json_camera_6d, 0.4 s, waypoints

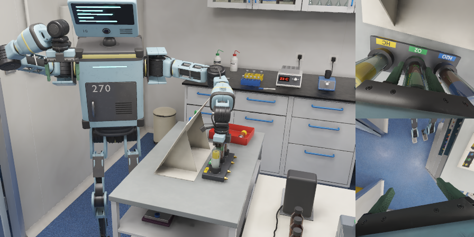R -491 -175 1572, -1 93 36, 99 -4 13, 110. L 196 174 1712, -2 93 36, 32 -34 88, 55. Base. Camera 840, 1 -93 -36
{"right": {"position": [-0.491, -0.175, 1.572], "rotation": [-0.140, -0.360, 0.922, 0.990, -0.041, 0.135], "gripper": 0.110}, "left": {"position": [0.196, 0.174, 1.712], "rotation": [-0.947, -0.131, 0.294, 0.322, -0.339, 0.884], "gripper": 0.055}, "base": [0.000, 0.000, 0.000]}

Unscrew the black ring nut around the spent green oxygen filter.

{"right": {"position": [-0.491, -0.175, 1.572], "rotation": [-0.140, -0.360, 0.922, 0.990, -0.041, 0.135], "gripper": 0.110}, "left": {"position": [0.196, 0.174, 1.711], "rotation": [-0.832, 0.195, -0.519, -0.555, -0.310, 0.772], "gripper": 0.046}, "base": [0.000, 0.000, 0.000]}
